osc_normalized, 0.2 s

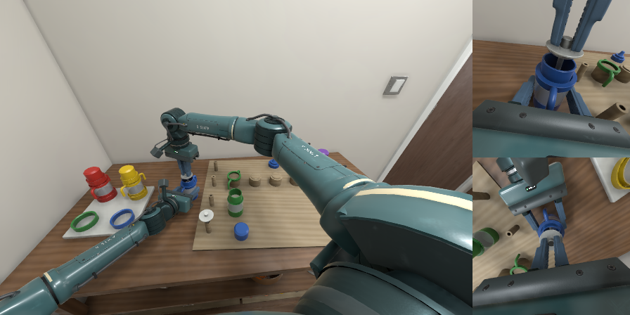R 595 -160 952, 0 0 -100, 83 55 0, 12. L 596 -159 866, 63 -72 -30, -76 -66 -1, 57. Base. Head -35 34. Camera 102 -51 1334, 68 -47 -56, -57 -82 0

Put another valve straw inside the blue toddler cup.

[-0.003, -0.004, -0.013, 0.000, 0.000, 0.000, 1.00, 0.000, 0.000, 0.000, 0.000, 0.000, 0.000, 0.14, 0.000, 0.000, 0.000, 0.000, 0.000]
